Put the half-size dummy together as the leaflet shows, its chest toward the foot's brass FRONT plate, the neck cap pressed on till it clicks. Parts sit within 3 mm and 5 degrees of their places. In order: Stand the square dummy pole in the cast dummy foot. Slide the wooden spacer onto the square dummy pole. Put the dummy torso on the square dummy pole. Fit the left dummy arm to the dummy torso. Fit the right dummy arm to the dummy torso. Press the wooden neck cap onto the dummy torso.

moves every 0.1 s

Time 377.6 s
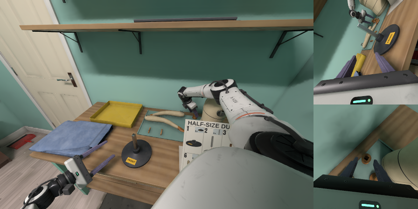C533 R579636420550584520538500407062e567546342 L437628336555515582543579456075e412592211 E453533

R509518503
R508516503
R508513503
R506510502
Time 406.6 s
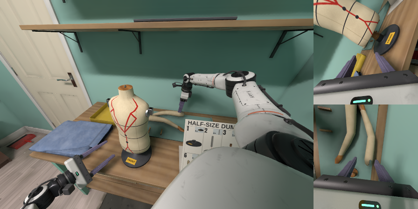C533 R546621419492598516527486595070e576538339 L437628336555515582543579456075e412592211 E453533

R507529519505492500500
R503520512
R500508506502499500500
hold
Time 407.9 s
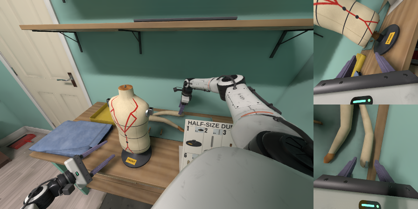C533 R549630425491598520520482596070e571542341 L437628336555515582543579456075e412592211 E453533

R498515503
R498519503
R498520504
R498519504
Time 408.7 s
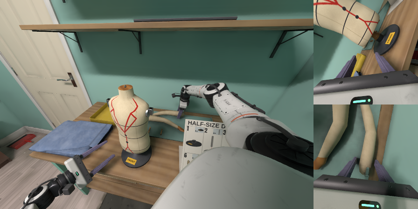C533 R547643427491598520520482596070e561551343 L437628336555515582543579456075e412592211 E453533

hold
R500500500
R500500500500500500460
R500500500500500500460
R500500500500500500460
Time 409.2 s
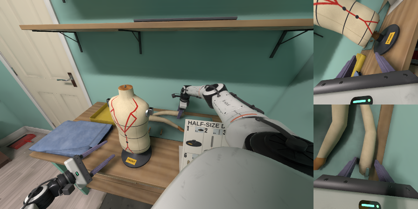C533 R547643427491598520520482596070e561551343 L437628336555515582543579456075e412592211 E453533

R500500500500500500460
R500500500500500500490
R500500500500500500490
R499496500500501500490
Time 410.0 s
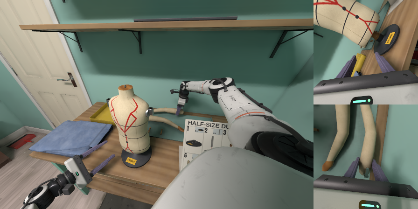C533 R543633424491598519528485595049e565545343 L437628336555515582543579456075e412592211 E453533

R473465482494513505500
R470465478493515505500
R471466475493515505500
R474467472492515504500
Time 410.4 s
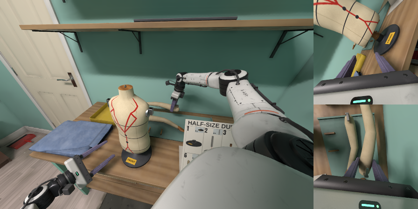C533 R530618415487599511549496587049e571537341 L437628336555515582543579456075e412592211 E453533

R475467468491515504500
R477468465491514503500
R480470463490514503500
R483472460490513502500 L502498496500502499500
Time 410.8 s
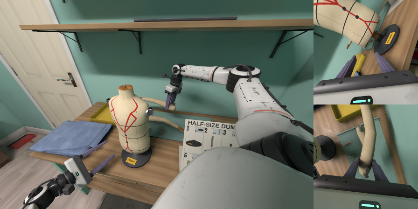C533 R521605399485599501567509574049e576533339 L437628336556515582543579456075e412592211 E453533

R485474457490513501500 L506496488499505496500
R488475455490512500500e511494494 L511494480499508492500
R491477453489512499500 L515492473500511490500
R493479452489511498500 L517489470500513489500
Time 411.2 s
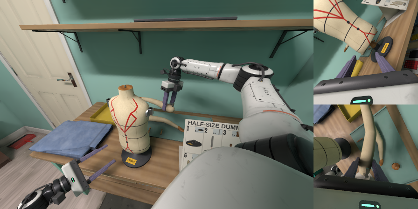C533 R517595382485599492578517561049e581531336 L441625328566510575546574451075e411593209 E453533

R496481451489510497500 L518486470500514489500
R498483450490509496500 L521483471501515489500e497498499
R500485449490509495500 L523481471502515490500e498498500
R501487448490508495500 L524478473503515491500e500499500
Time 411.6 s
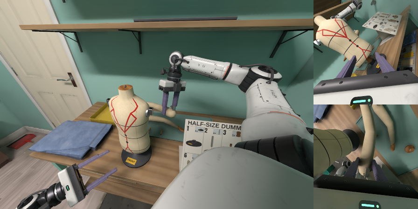C533 R516587358490597479588518544049e585532334 L452617314582496557545567441075e410592207 E453533

R503489448491507494500 L527476474503515492500e501500502
R505491448491507492500 L532474477504515493500e501499503
R506491448491507492500 L535472480504515495500
R506492447492506491500 L538471484505514498500
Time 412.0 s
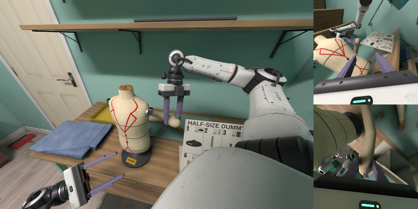C533 R518583335498595468594512532049e588534332 L466605304592485537537566435075e410592208 E453533

R507494447492506490500 L541472488505512501500
R507495448493506489500 L543474492505510503500
R508496448493505489500 L544476496505509504500
R509497448494505488500 L545479498505508506500
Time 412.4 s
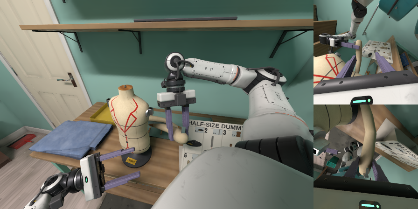C533 R522581313511591460597498523049e588533332 L485594301597488522524573436075e410590212 E453533

R509497449494505488500 L546482500504507508500
R507498454495504488500e490488505 L546483502504506509500
R506499462496503490500e488485504 L546486503504505509500
R504499475497502493500e493490503 L542489504503503508500
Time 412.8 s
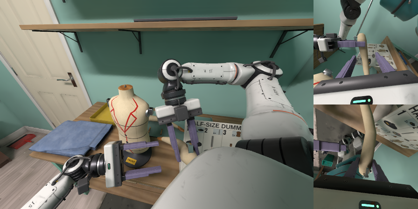C533 R525581295524586455597483519049e584528334 L505587302599500513508579439075e413585221 E453533

R501499488e496498502 L535491503502502508500
L523494502502502506500
L510498501
hold
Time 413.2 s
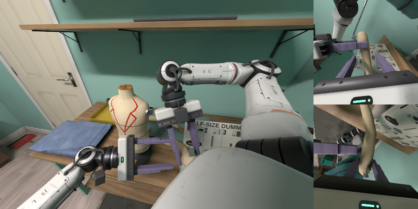C533 R525580293525585454597482518049e583528334 L514585303599506510501580441075e415581228 E453533

hold
hold
L508500501e502497504
L517501503
L523502504
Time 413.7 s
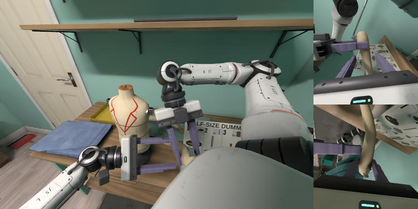C533 R525580293525585453597482518049e583528334 L517585303599506510502580441075e416580229 E453533

L524502504499501501500
L522501503
L519502502500500500500
L514502501
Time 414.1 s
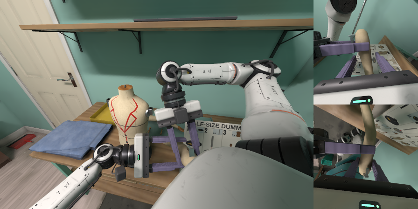C533 R525580293525585453597482518049e583528334 L527586304599507509500580440075e421581233 E453533

L509501501
L505500501
hold
hold
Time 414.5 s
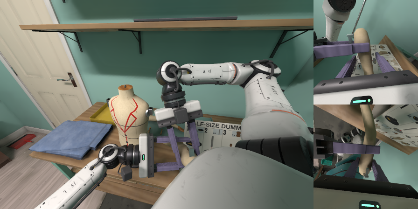C533 R525580293525585453597482518049e583528334 L529586305599506510501580440075e423581234 E453533

L500500500500500500460
L500500500500500500460
L500500500500500500460
L500500499500500500460
L500500499500500500460
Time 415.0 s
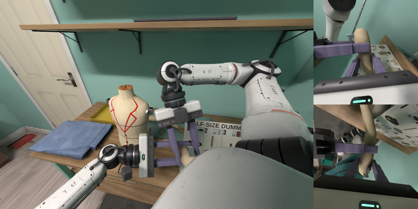C533 R525580293525585453597482518049e583528334 L529586305599506510501580440044e423581234 E453533

L500500499500500500490
R501500501500500500526 L500500500500500500490
L500500500500500500490
hold
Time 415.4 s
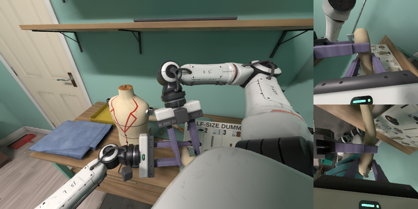C533 R525581293525585453597482519049e583528334 L530587305599507510501580440044e423581234 E453533

R500500500
hold
hold
R499498501
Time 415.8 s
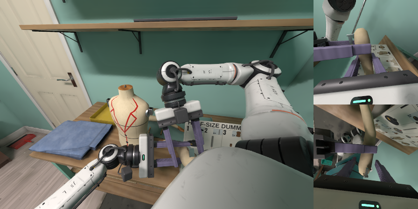C533 R525580293525585453597482519075e583528334 L529587305599507510501580440044e423581234 E453533

R496488506
R493478512500500500493
R491475517500498502500
R490477519500496504500 L499500500
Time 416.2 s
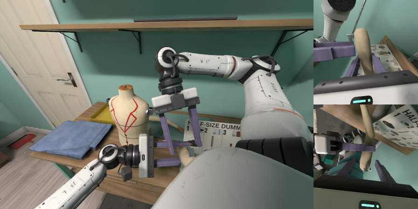C533 R522571299523586454597484520075e581525335 L529587305599506510501580440044e423581234 E453533

R491486520501493508500 L497501499496498499500
R492497519502490510500 L494502498492496499500
R493504520502488512500 L491502497488494498500
R494508523503488513500 L488500497486492498500
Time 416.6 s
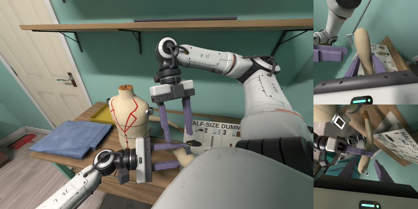C533 R518570308516590459594499535068e581525335 L526587304598506516507570429044e419582231 E453533

R494511526503488513500 L488496498486491497500
R495512529504488513500 L488491498486490497500
R495514533505488513500 L488488499487488497500
R495516535506488513500 L488485500488487497500
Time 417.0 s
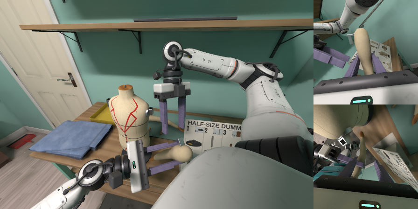C533 R516575320506594465586513550068e585530334 L522584303595507529521556420044e410578225 E453533

R495519539506488513500 L489484502489486496500
R497520542507488513500 L489483504489486495500
R497522544508489512500 L489484506490486495500
R497523545509489511500 L490484508491485495500
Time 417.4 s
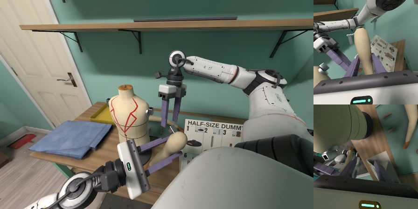C533 R515585340492597475570523567068e589535332 L516576305586508551544538419044e402568222 E453533

R498524547509489511500 L491485509492484495500
R499525548509490510500 L491487511492484495500
R500527548510490509500 L492490514493484494500e501479509
R500527548510490508500 L492492516493484494500e505488510
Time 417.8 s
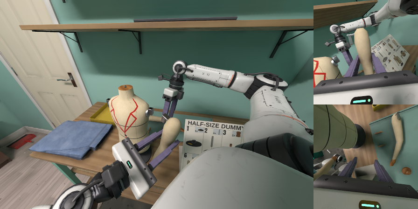C533 R514595358482597485557523579068e591538330 L513571310574508567564526427044e400555225 E453533

R500527547510490507500 L493495517494484493500e507493512
R500528547511491507500 L493497518494484493500e510496514
R500528547511491506500 L494499520495484493500e514506515
R501529547512490505500 L495501521495484493500
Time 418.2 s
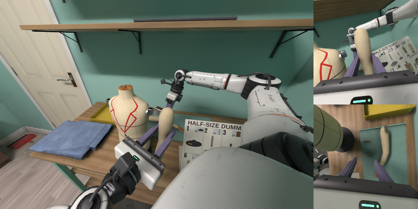C533 R515607379474597495542516589068e588538332 L510570318556508582581512443044e404554231 E453533

R501530546513490504500 L494503523496485493500
R502531545513490503500 L494504526496488493500
R501532542512491502500 L494503527497492495500
R499532538512492501500 L494501526499495498500
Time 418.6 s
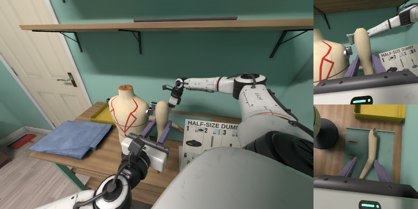C533 R516623400470595509526499597068e582539336 L507572330541509591591501459044e411559237 E453533

R497529528509494501500 L495500520
R496524518506496500500 L496500514
R497514509504498500500 L497500507
hold
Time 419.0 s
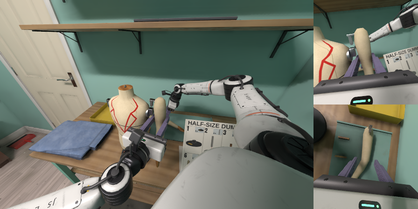C533 R515631407469594515520491598068e576541339 L506572336540509591592500460044e413558238 E453533

hold
L500499500500499500500
L500500500
hold
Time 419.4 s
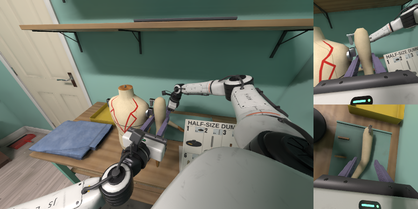C533 R515631407469594515520491597068e576541339 L506572336539509592592500461044e413558238 E453533

R499501500
R497507501 L499502500
R495513502 L499504500
R493517503 L498506501
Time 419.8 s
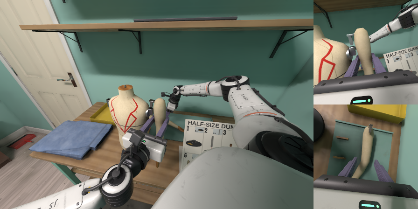C533 R514635408469594515520491597068e574542340 L505573336539509592592500461044e413559238 E453533

R493519503e485504506 L499507501
R494518503 L499508500
R494514503 L500509499
R496511502 L501510499
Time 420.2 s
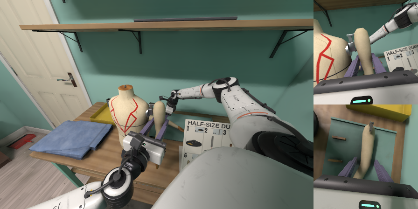C533 R511642409469594515520491597068e568544342 L505577336539508592592500461044e414562237 E453533

R497508501 L502510500500500501500
L503510499501500502500
R499501500 L503509499502500503500
L503508499
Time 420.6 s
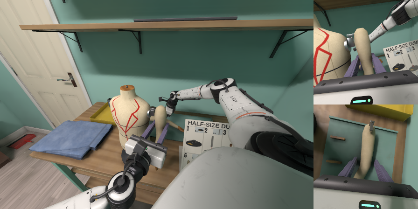C533 R510644409469594515520491597068e567546342 L506581335539508592592504461044e415566237 E453533

L502507499500501502500
L501504500
L500502500500500500500
hold
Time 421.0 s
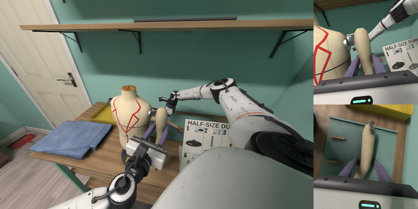C533 R510644409469594515520491597068e567546342 L507582335539508592592506460044e415566237 E453533

R500500500500500500460
R500500500500500500460
R500500501500500500460
hold
R500500500500500500460
